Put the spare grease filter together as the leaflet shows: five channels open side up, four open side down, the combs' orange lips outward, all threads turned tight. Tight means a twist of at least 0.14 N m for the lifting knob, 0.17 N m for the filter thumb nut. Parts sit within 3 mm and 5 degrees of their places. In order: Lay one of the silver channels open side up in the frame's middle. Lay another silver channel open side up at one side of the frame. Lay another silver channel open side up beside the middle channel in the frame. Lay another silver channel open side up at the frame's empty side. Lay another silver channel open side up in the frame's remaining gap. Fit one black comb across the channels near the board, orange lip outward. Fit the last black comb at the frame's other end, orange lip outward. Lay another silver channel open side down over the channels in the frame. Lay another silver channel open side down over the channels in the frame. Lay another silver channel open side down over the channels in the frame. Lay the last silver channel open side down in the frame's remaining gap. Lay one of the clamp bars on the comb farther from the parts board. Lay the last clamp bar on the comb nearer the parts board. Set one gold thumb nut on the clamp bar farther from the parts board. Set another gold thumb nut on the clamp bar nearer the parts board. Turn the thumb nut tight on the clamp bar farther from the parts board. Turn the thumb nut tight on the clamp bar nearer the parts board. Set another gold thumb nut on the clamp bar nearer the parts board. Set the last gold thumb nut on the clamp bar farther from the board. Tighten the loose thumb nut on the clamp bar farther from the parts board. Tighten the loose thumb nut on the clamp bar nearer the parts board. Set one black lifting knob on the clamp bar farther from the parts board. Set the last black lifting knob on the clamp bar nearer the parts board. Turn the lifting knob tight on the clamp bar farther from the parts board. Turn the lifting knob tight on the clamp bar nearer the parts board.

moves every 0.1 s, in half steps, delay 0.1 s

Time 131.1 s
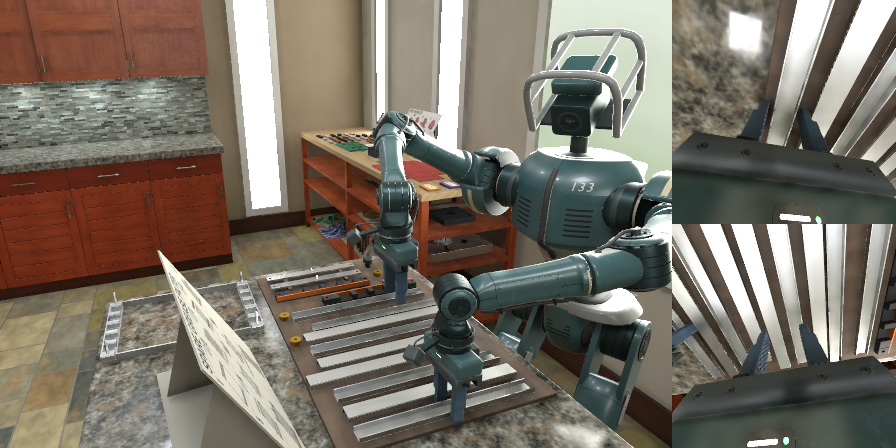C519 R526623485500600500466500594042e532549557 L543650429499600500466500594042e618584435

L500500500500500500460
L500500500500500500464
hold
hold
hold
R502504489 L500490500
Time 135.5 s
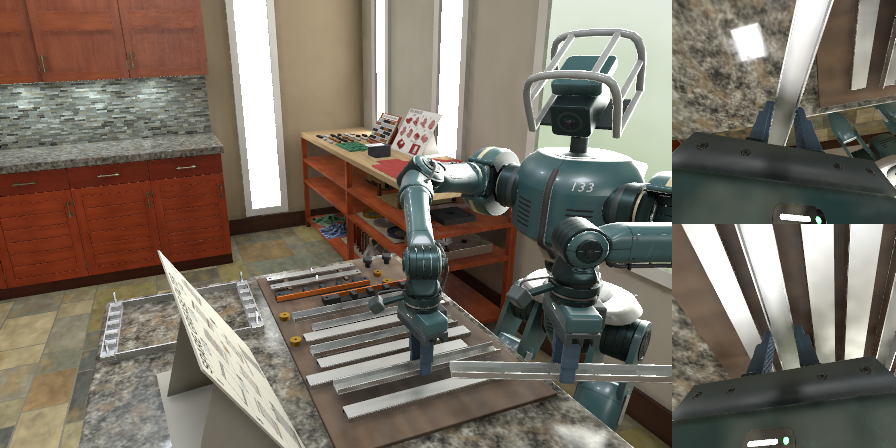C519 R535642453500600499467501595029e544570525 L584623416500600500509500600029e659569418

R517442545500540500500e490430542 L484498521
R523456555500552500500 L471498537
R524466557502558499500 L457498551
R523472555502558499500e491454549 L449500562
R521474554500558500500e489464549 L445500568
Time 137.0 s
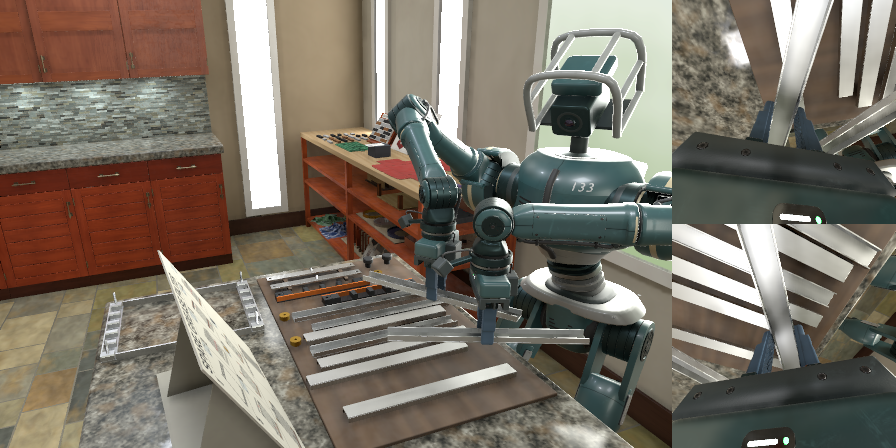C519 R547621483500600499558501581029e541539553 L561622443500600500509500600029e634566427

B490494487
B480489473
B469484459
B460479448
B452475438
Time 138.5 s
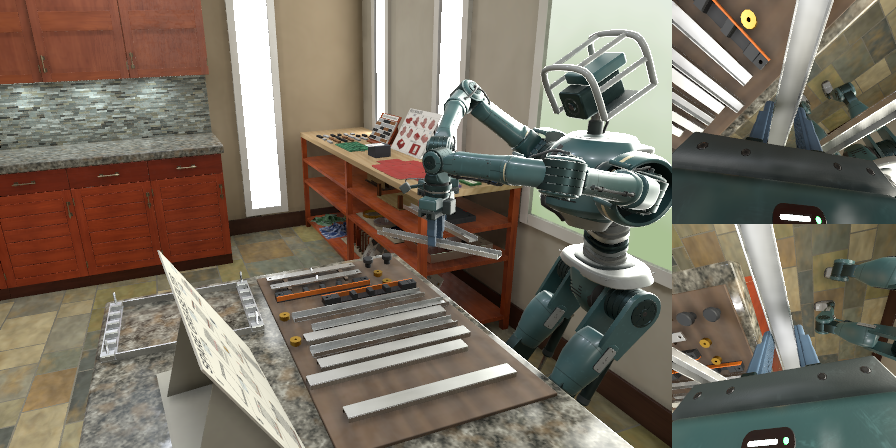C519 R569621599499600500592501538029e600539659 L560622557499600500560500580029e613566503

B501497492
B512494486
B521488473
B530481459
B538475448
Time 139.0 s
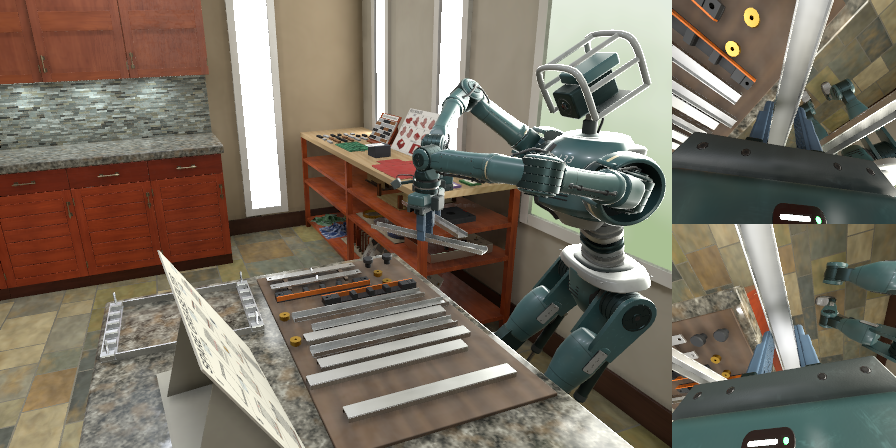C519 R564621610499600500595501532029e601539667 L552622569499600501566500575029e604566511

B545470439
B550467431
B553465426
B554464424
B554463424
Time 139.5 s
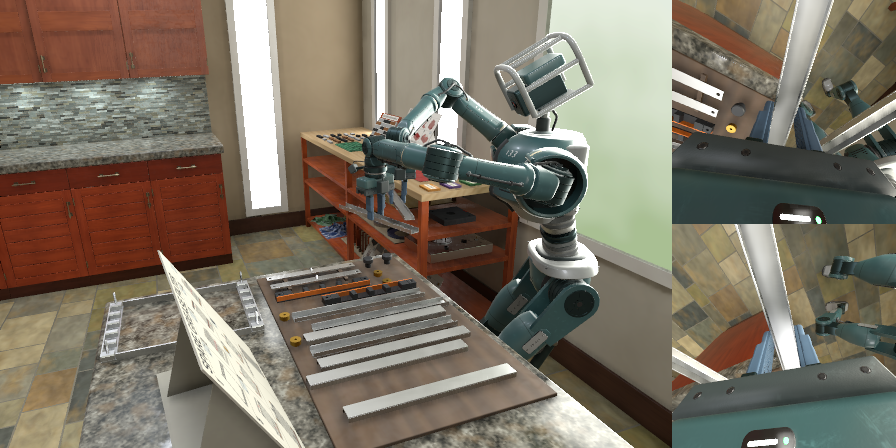C519 R543621654499600500600501507029e594539699 L521622618500600501582500557029e560566546

B553464426
B550467431
B545471438
R501498497500500500500 B538475447
B530481458
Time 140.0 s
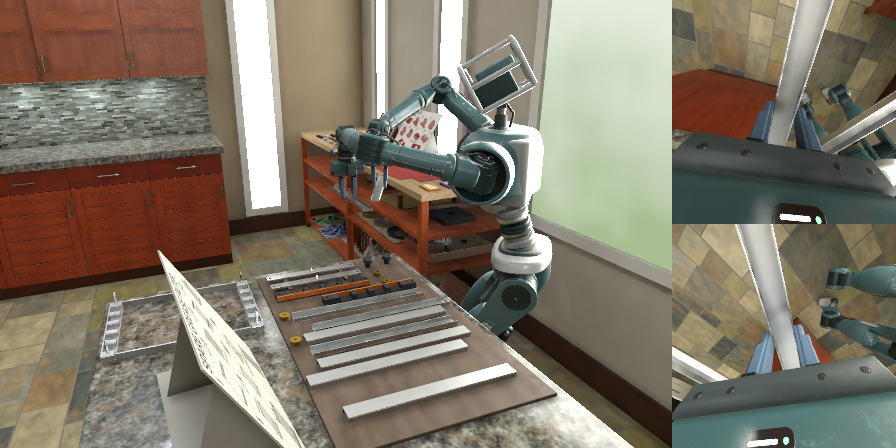C519 R533621705499600500598501482029e594539736 L503623675500600500594500534029e522566597

B521487470
B512493483
B505497496
B506498508
B513496517
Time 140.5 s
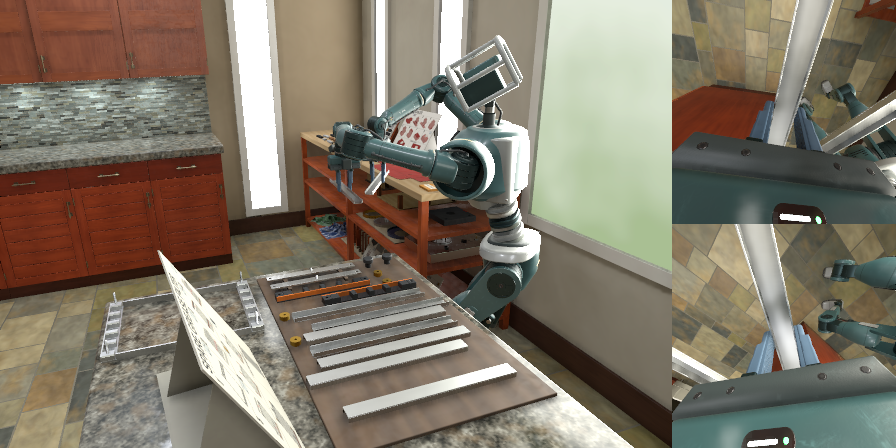C519 R533621720499600500597501474029e597539750 L501622692500600501596500527029e511566618

B522493525
B529490533
B536487542
B543486550
B549484556
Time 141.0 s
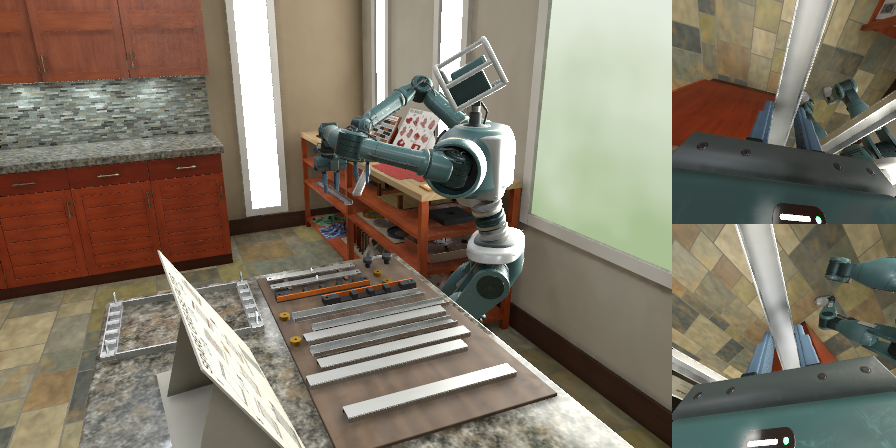C519 R515621719499600500599501486029e578539755 L486622688500600501592500538029e507566616

B553483562
B558482568
B562481573
B565481576
B567480578
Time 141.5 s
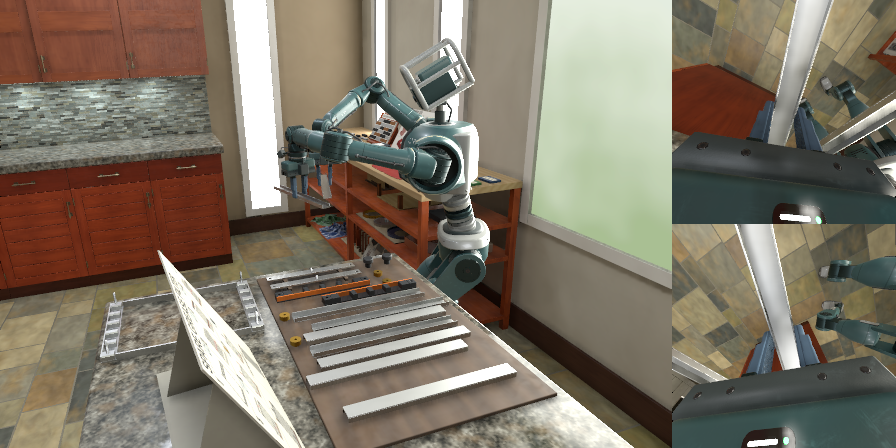C519 R478621712499600500599501511029e532539763 L458622674500600501580500560029e496566610

B568480580
B568480581
B568480580
B567480578
B565481576
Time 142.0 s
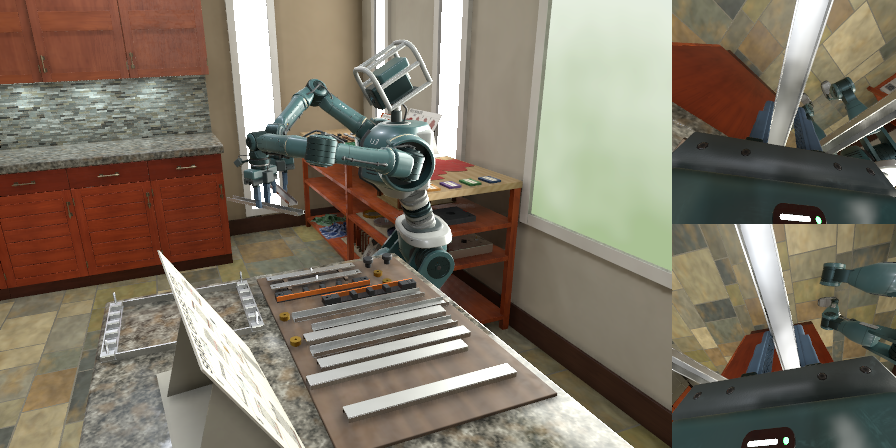C519 R438621691500600500592500540029e475539755 L430622649500600501559500581029e485566599

B562481573
B557482568
B552483562
B547485556
B541487549
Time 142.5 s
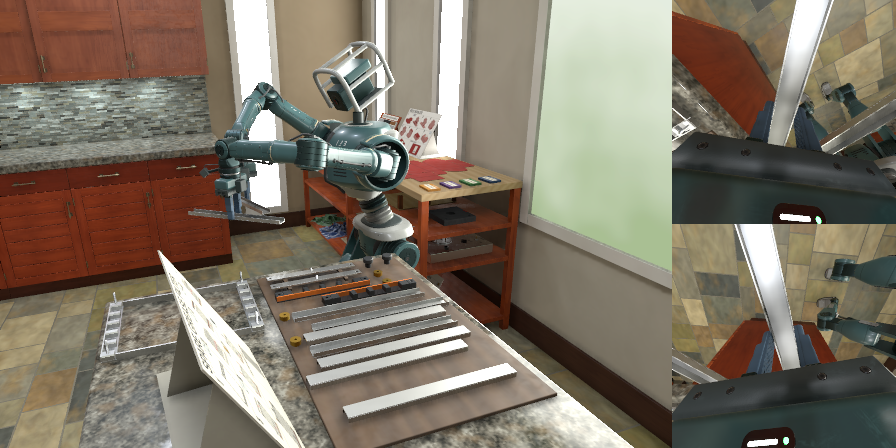C519 R410621664500600500578500562029e428539735 L413622622500600501536500593029e479566587

B535489541
B528490533
B521492524
B513495515
B505498507
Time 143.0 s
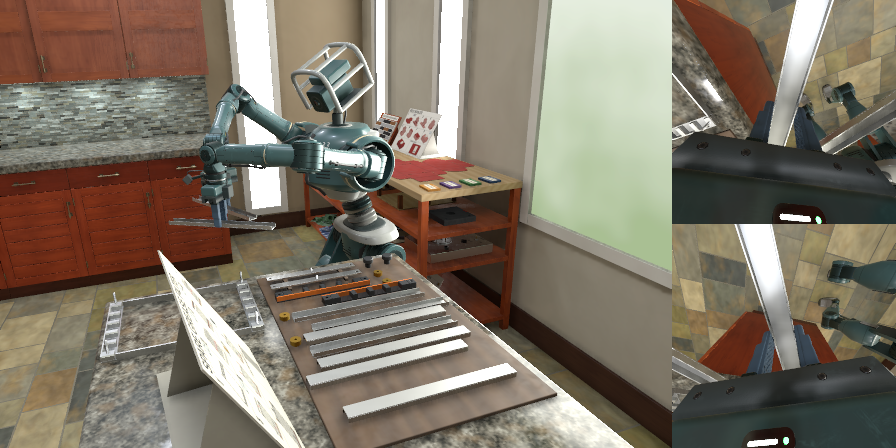C519 R398621648500600500570500572029e404539719 L406623607500600501524500597029e477566580

hold
hold
hold
hold
hold
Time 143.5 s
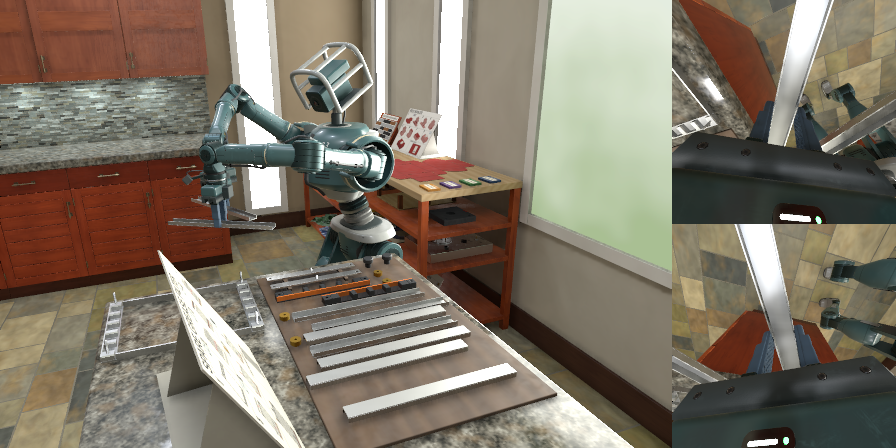C519 R398621648500600499569501572029e403539718 L407622606499600500523500597029e477566579

hold
hold
B505498506
B515495518
B528492533
B539489546
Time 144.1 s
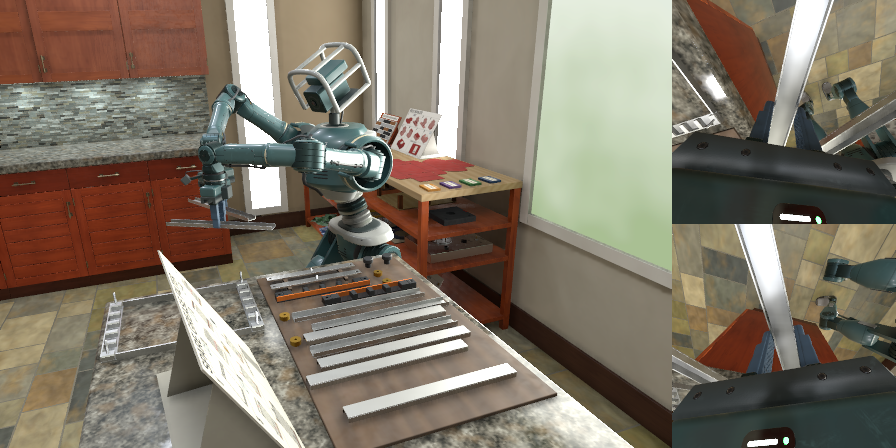C519 R396621643499600499567501575029e400539715 L406622602499600500520500598029e477566578

B548487557
B555485565
B560484571
B563484574
B563484574
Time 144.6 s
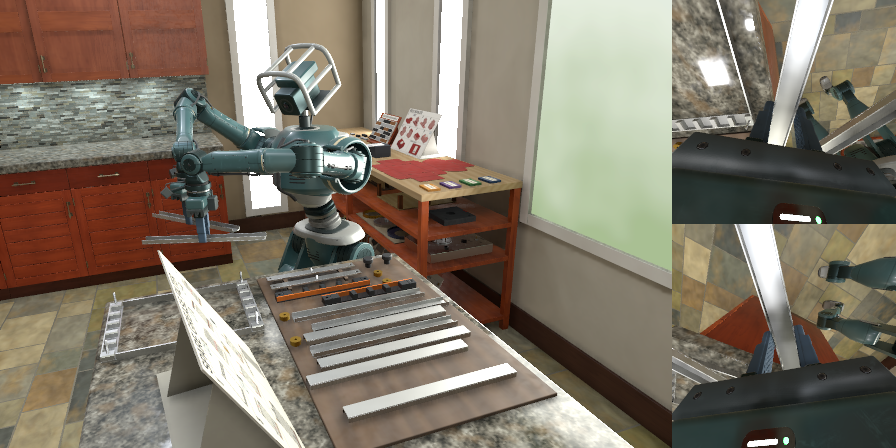C519 R383621610500600499548501588029e372539683 L402622572499600500496500600029e477566566

B561484572
B556485567
B549487558
B540489548
B529491536
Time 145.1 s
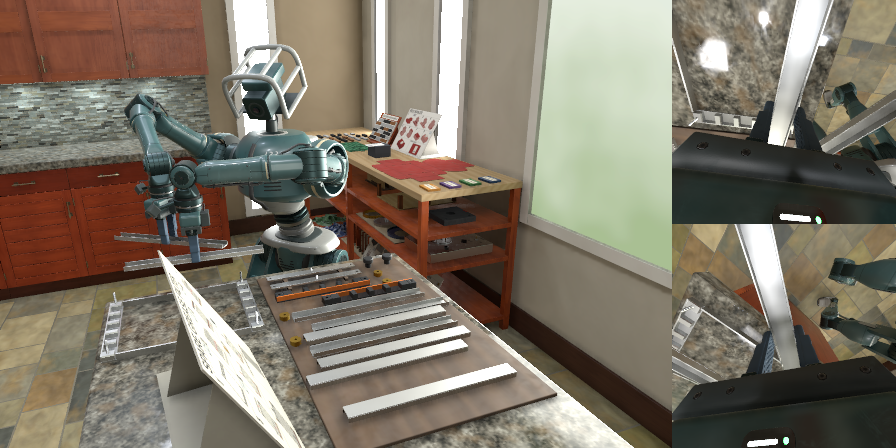C519 R378621572500600500525500597029e349539639 L406623540499600500472500596029e480566552

B518495522
hold
hold
hold
hold
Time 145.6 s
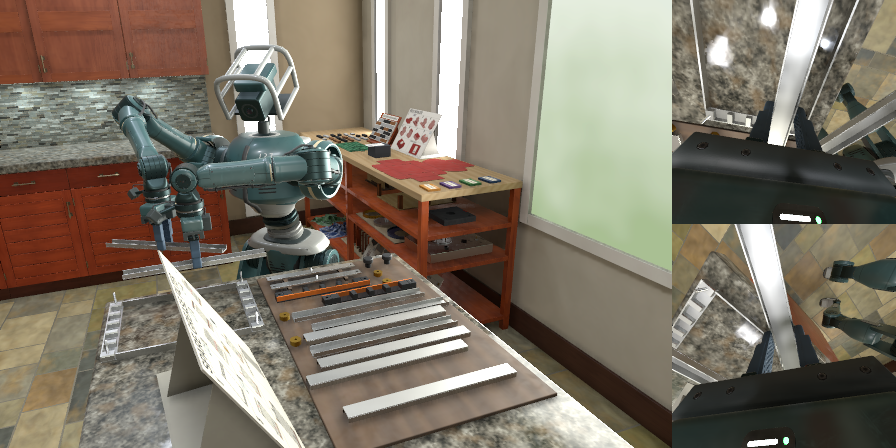C519 R379621564500600499519501598029e345539625 L409622533499600500467500594029e482566549

hold
hold
hold
L499500498
L492510486499500503500
L482524470
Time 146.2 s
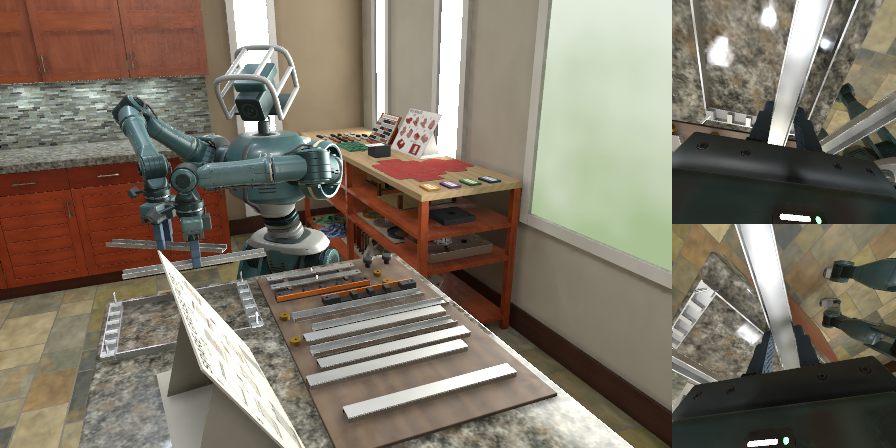C519 R379621564500600499519501598029e345539625 L408623533499600500467500594029e482566549

L473538452499500503500
L466550440
L469562446
L475570458
L487562477
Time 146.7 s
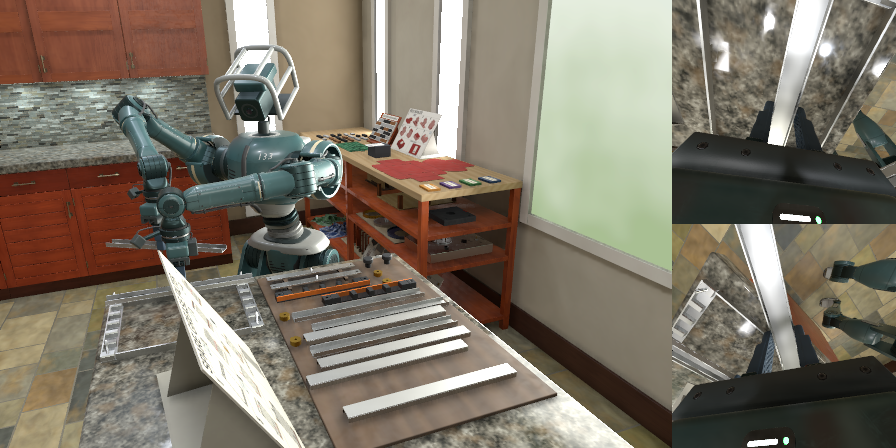C519 R379621564500600499519501598029e345539625 L401636520498600500467500594029e473574548

L496546491
L499524498
hold
hold
hold
hold
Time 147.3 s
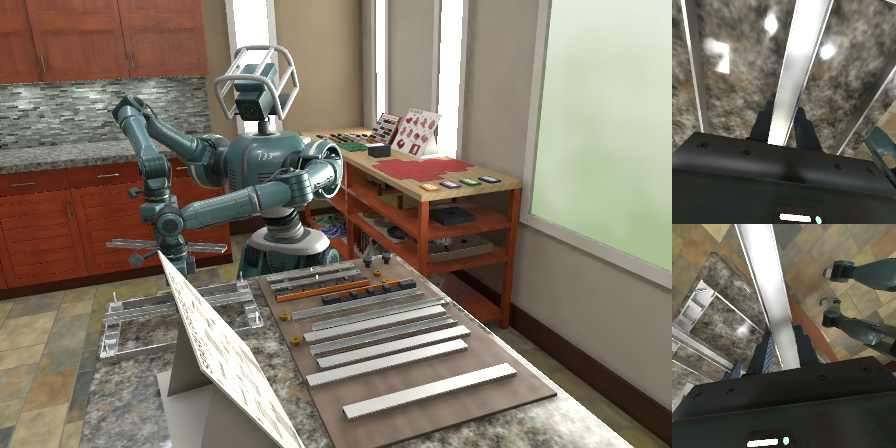C519 R379621564500600499519501598029e345539625 L400644518498600499467500594029e470580548

L501504502499500503500
L501510504498500505500
L501516504
L501516502501500502500
L503512501
L504508500
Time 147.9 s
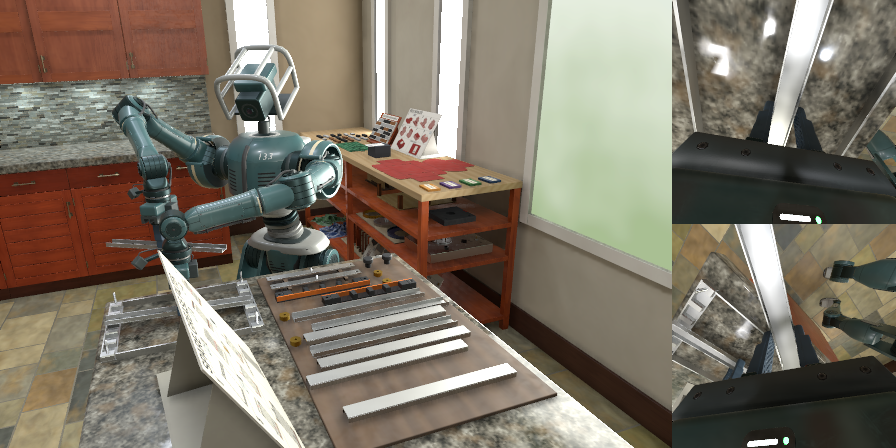C519 R379621564500600499519501598029e345539625 L400647518495600498467500594029e471581548

L504508500501500497500
L503510501500500496500
L498512501502500495500
L500512500502500495500
hold
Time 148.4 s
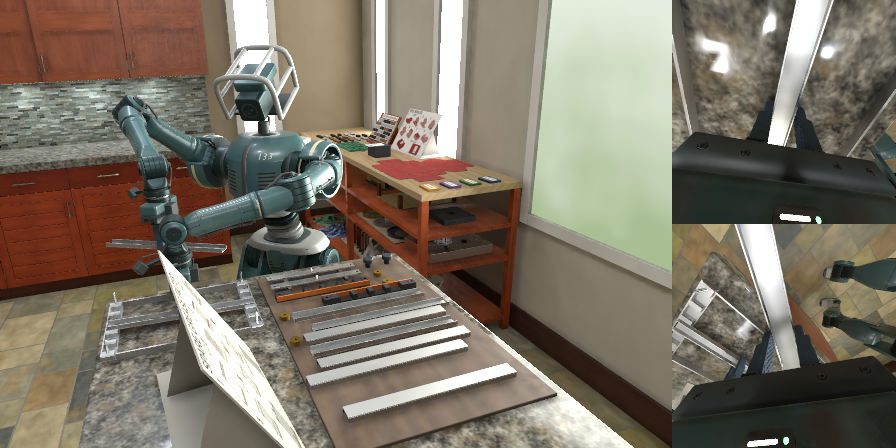C519 R379621564500600499519501598029e345539625 L401650518498600499467500594029e470583548

L500502500
hold
hold
L500500500500500500510
L500500500500500500507
hold
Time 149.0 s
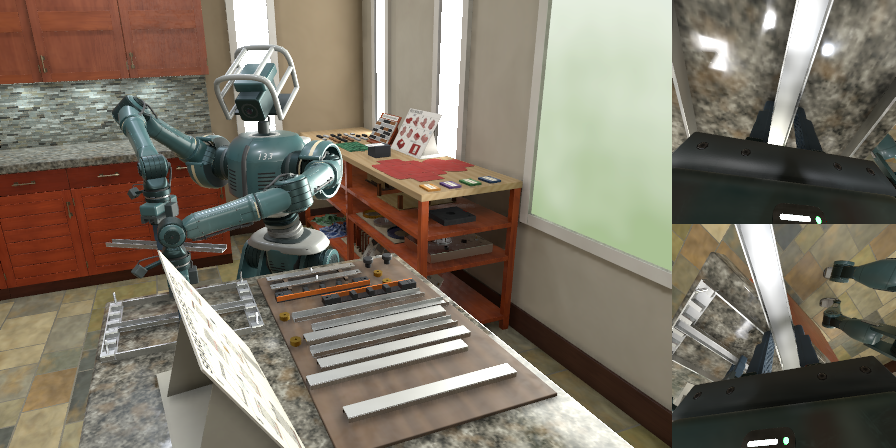C519 R379621564500600499519501598029e345539625 L401651518499600500467500594031e469583548

hold
L500490500
L501472502
L508452505500496500500
L525434510500492500500
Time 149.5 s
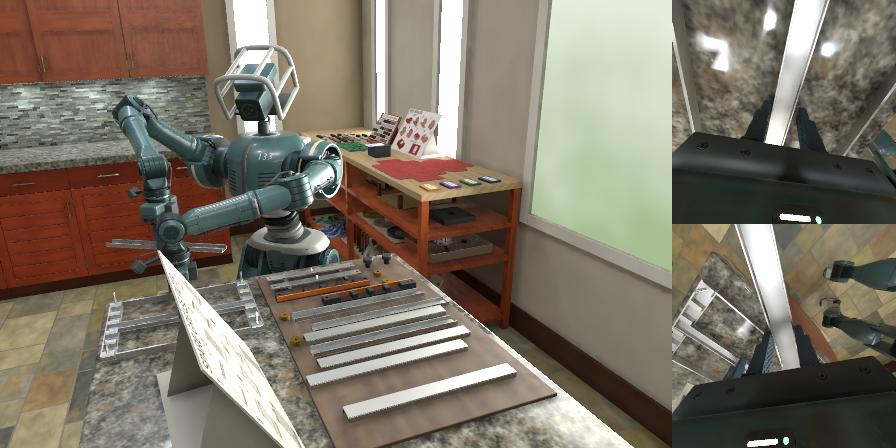C519 R379621564500600499519501598029e345539625 L401647519499600500466500594036e470582548

R505504492500496500500 L549432517500482500500
R513510478500490500500 L578448526500470500500
R523520459501476502500 L596464532502458499500e603466499
R534528442501462502500 L602468536502450499500e605470507
R538534432499452503500 L602468536501448497500e602474515
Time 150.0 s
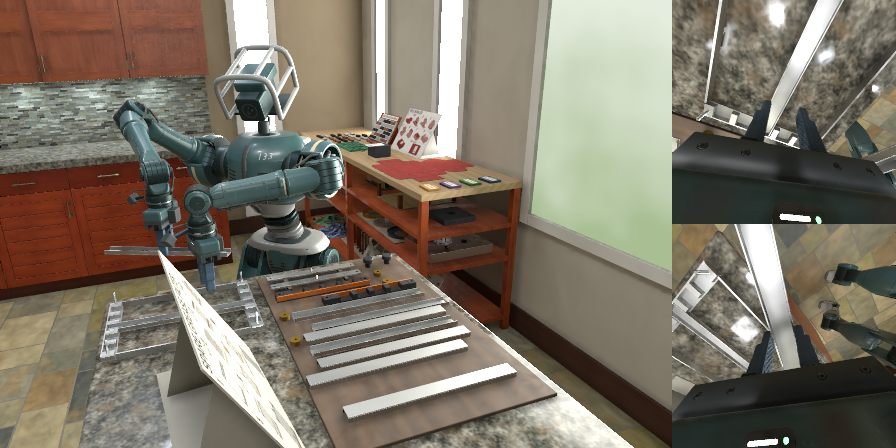C519 R383624558500600500506500600029e348542620 L419633525499600499443500582036e488572547

R541538427498446501500 L602470538501446497500e600478522
R537546434498452501500 L602470536502448499500
R531558446498470501500 L597472536502454499500
R519560465498486501500 L585476532502466499500
R507552485498494501500 L565482524502478499500
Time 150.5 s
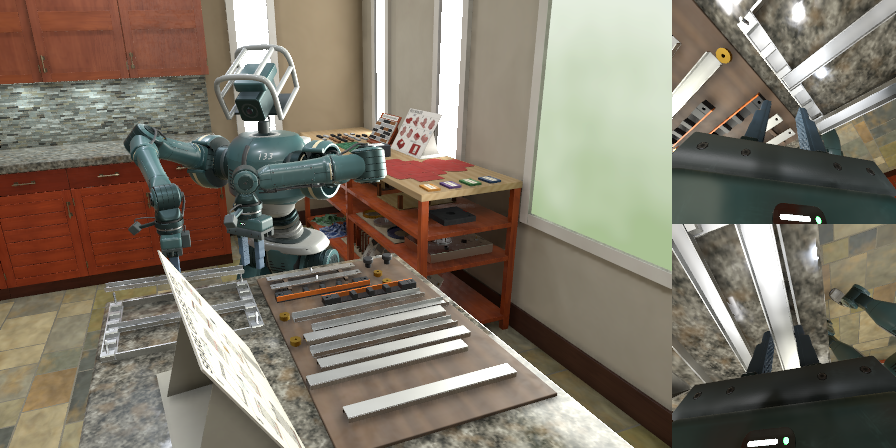C519 R392637541499600500469500595029e359558605 L445624535499600499413500549036e516567554

R501534497 L537488514501488497500
R498516501 L515496505
L503500501
hold
hold
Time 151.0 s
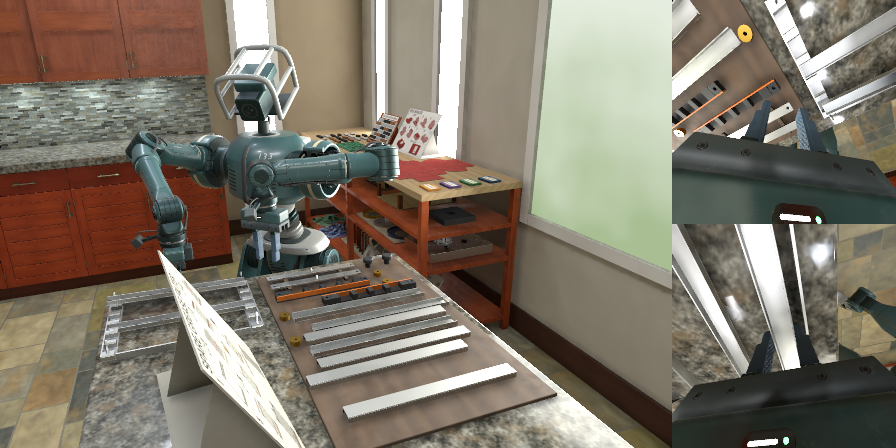C519 R393643540498600499467501595029e360563603 L452622538500600500409500542036e525568558

hold
R502502499499500503500
R504508500500500504500
R504514500
R500516500
R501512502
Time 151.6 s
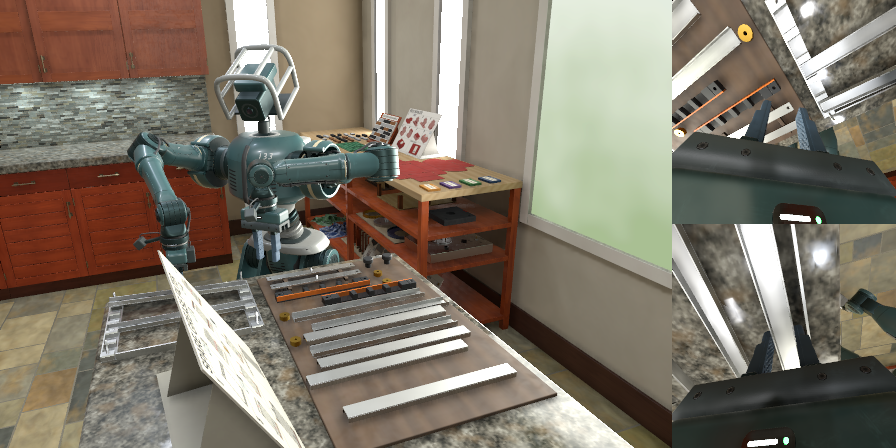C519 R393645540497600499467500594029e361563602 L452622538500600500409500542036e524568558

R503508501
R504508500499500498500
R502512499500500496500
R500512500502500495500
R500510500502500495500
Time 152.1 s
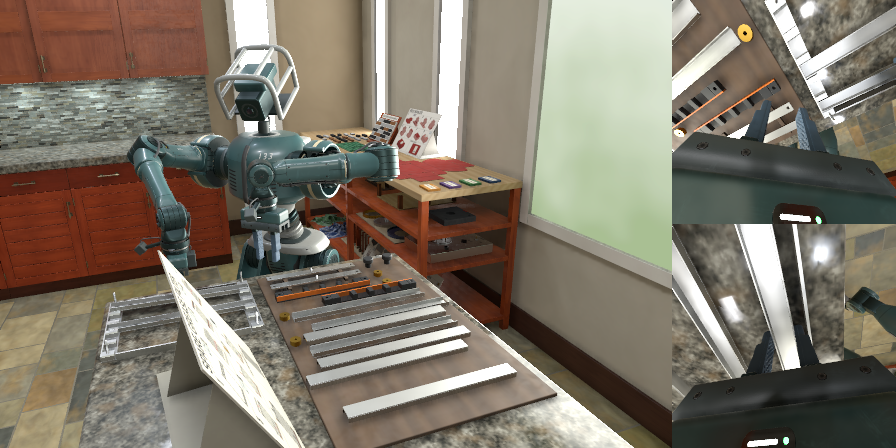C519 R394648540499600499467501594029e361565602 L452622538500600500409500542036e524568558

R500506500
hold
hold
R500500500500500500510 L500500500500500500506
R500500500500500500507
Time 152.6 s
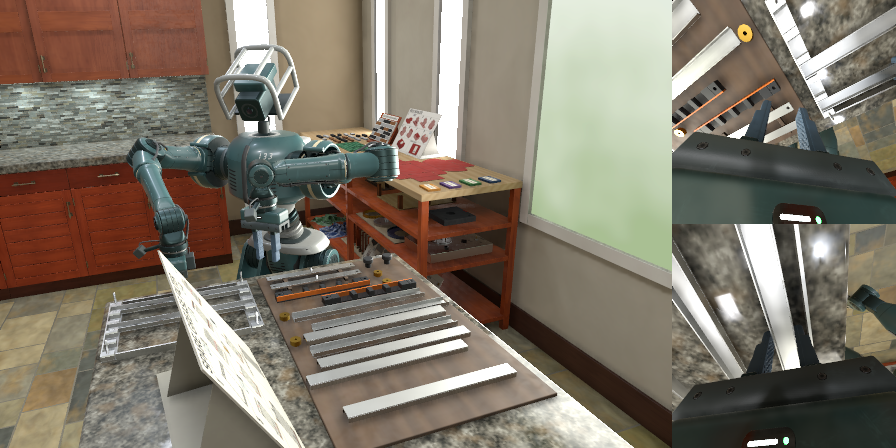C519 R394649540500600500467500594030e360567601 L452622538500600500409500542036e524568558

hold
hold
R500498500 L504500499
R500482500 L519502488500502500500
R498464501500498500500 L537506473500508500500
R491444505500484500500 L559512458501514502500
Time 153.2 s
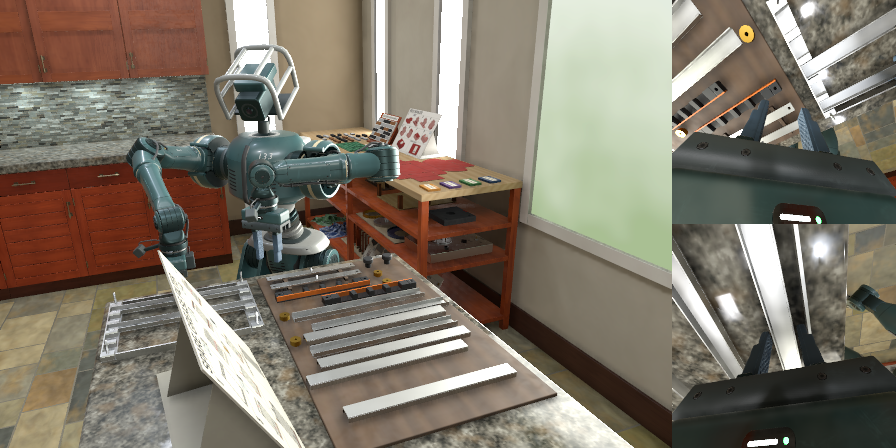C519 R394648540500600500467500594036e360566602 L454623537500600500410500543042e526568558

R481434512500464500500 L576516447501520502500
R467440515500436500500 L586516439500526500500
R460456519500412500500 L588516439499530498500
R457470521500400500500 L588516439499534498500e530510523
R458476520501398502500 L587516437500536500500
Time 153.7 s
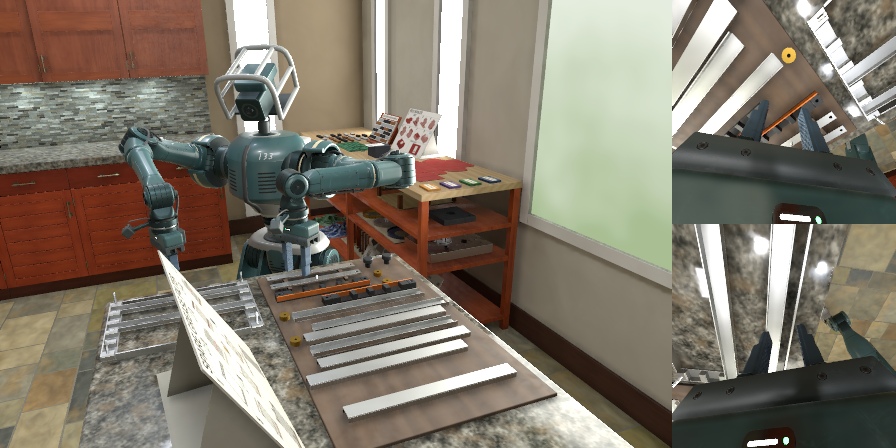C519 R387634543500600499429501571036e352559607 L474626523500600500420500560042e536575564

R460478519501398502500 L587516437498536501500
R462478519500398500500 L590518438498536501500
R460480519502398499500e464500524 L588516439500536500500
R458478520500400500500 L587516437499534498500
R458476520500402500500 L587516437497532499500
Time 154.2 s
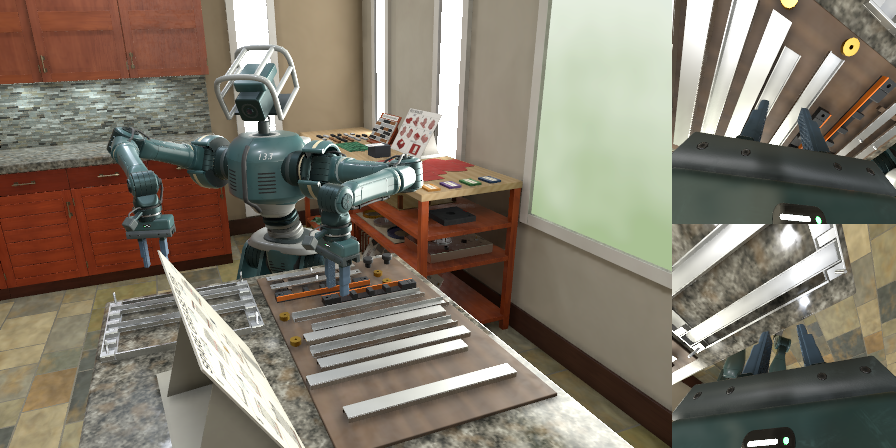C519 R376627549500600500401500484036e341559614 L498631507499600500444499583042e541578568

R457476523500406500500 L585518437497528499500
R461480521500426500500 L580524441498522501500
R468482517500448500500 L570534448500516500500
R481490507502472499500 L543542466
L514542486
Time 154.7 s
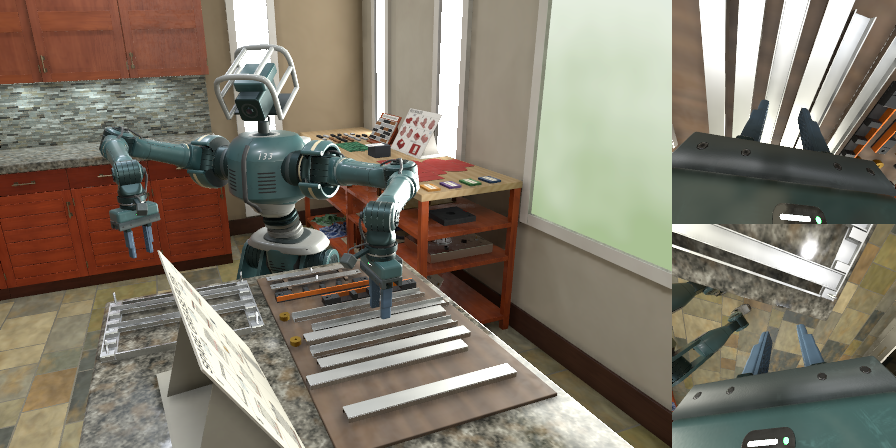C519 R366621554500600499438499421036e332560621 L521637491499600500464499593042e537580564

L501526497497502499500
hold
L498500501
hold
R500500500
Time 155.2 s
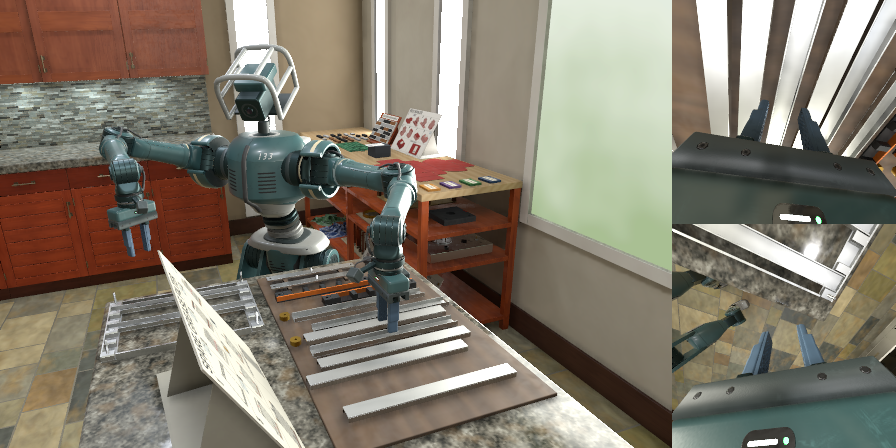C519 R365621554501600500442500419036e332560622 L523643490499600500466500594042e536582563

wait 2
L500510500
L500520500
L500526500
L500528500
L500522500
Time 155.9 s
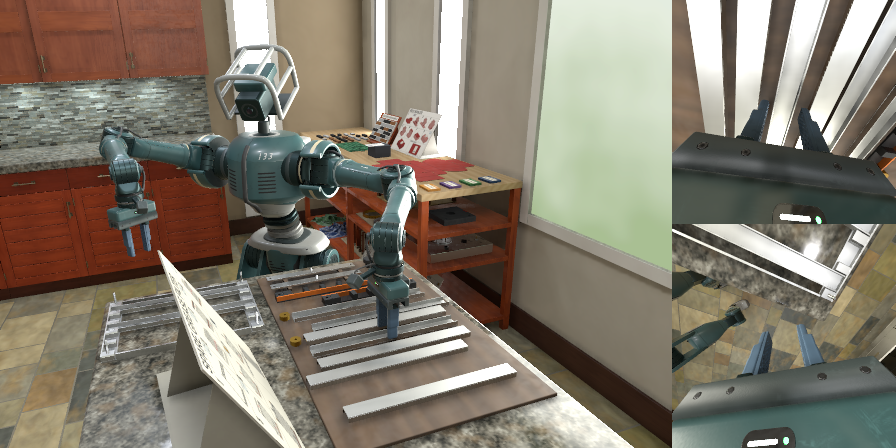C519 R365621554501600500441500419036e332560622 L523647490500600500466500594042e536583563

L500514500
L498508501
hold
L500500500
hold
L500500500502500499460
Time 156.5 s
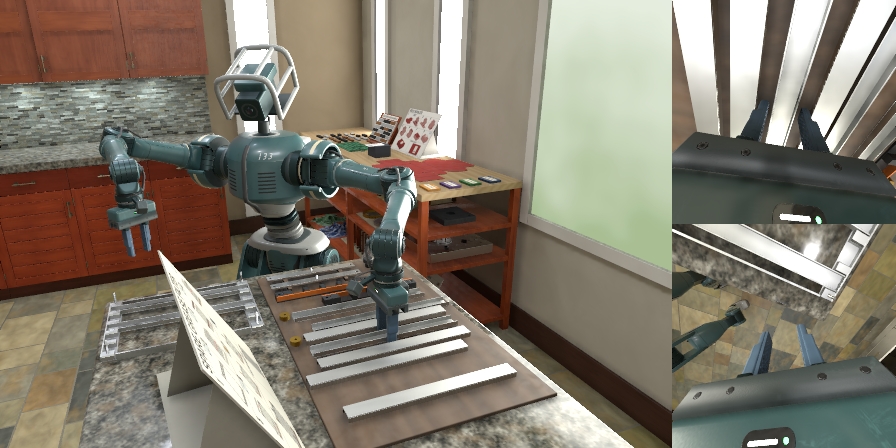C519 R365621554501600500441500419036e332560622 L522650490500600500466500594042e536584563

L500500500502500499460
L500500500500500500464
hold
L500496500
L500484500
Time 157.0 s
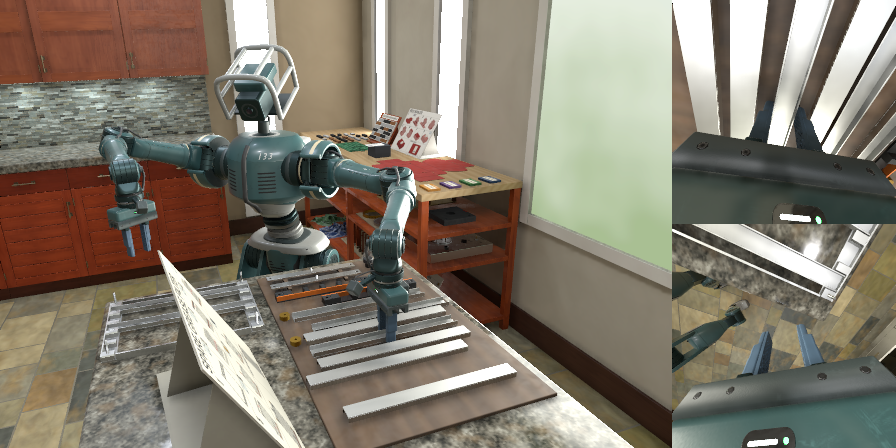C519 R365621554501600500441500419036e332560622 L523650490500600500466500594029e535584563

L499466503e505482507
L487446511498500501500
L469434520
L442446533500504500500
L418466544502506499500
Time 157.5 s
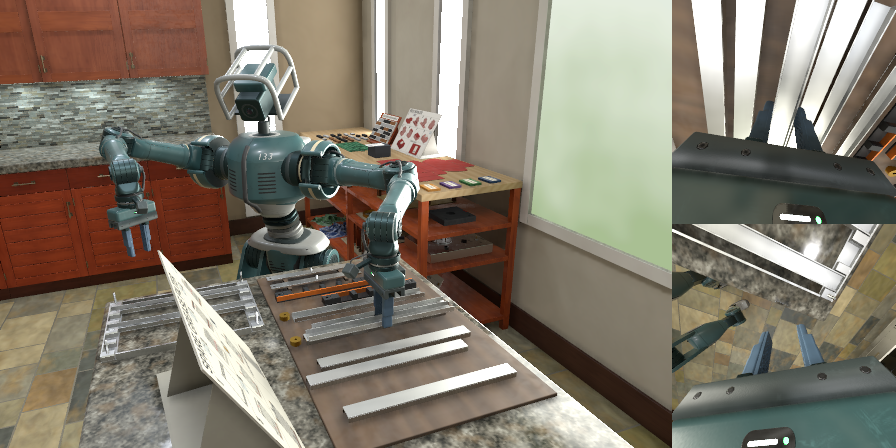C519 R365621554501600500441500419036e332560622 L519640492499600499466501594029e538580565

L406478551502508499500
L405482553501508502500
L405484553501510502500
L405484553503510501500e485486489
L404484552502510499500e480480486
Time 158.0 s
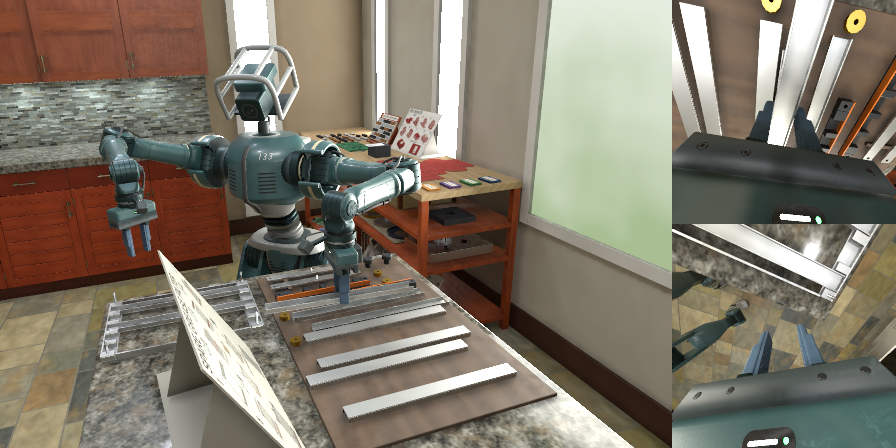C519 R365621554501600500441500419036e332560622 L496633505499600499473501596029e539578566

L404484552500510500500
L405484553501510502500
L407482553501510502500
L407482553500510500500
L404484552500510500500
